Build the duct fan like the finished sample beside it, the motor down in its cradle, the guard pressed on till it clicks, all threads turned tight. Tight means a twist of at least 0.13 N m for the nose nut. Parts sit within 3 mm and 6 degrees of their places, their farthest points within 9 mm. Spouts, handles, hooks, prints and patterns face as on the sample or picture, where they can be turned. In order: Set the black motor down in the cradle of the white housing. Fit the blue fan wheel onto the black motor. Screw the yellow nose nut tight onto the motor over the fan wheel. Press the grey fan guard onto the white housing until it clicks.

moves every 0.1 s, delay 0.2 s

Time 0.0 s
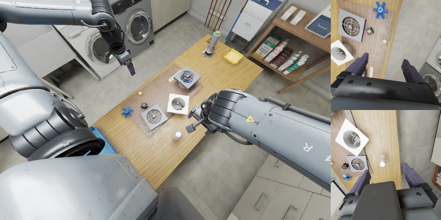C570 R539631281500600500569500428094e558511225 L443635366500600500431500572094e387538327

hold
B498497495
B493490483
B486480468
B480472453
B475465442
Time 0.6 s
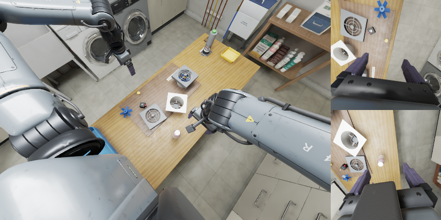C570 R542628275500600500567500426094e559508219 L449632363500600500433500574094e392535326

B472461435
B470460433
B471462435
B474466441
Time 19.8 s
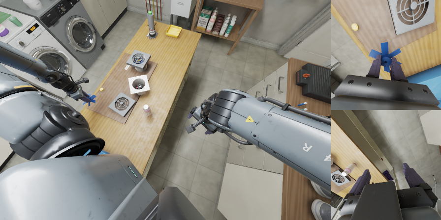C570 R546630283500600500569500427094e562509225 L374673338500600500546500411029e382530315

B556497499
B549498499
B539498499
B526499500
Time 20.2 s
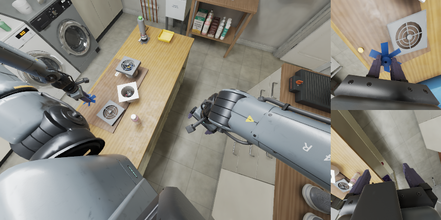C570 R547630282500600500570500428094e565510225 L375673336500600500547500412029e384530313

B511500500
hold
hold
hold
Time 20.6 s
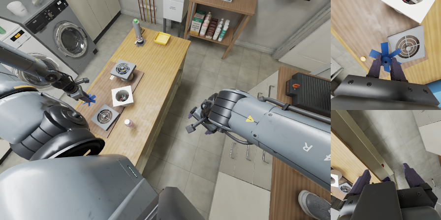C570 R541635278500600500570500428094e560515223 L368678331500600500548500412029e379536310

hold
hold
L505500502
L513500504
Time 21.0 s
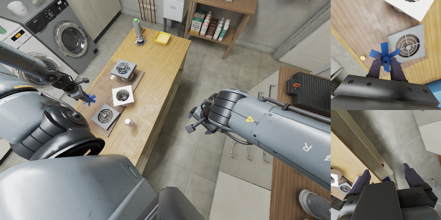C570 R541635279500600500570500428094e561515223 L368678332500600500548500412029e379536311

L524499508
L534499511
L542499514500499500500
L546499515
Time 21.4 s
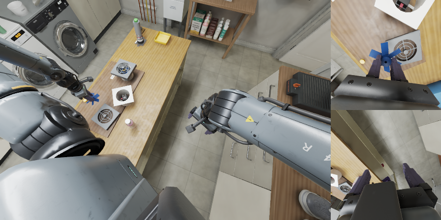C570 R541635279500600500570500428094e560515223 L381678336500600500548500412029e380536312

L548500516
L548503516500499500500
L547507516
L545511516
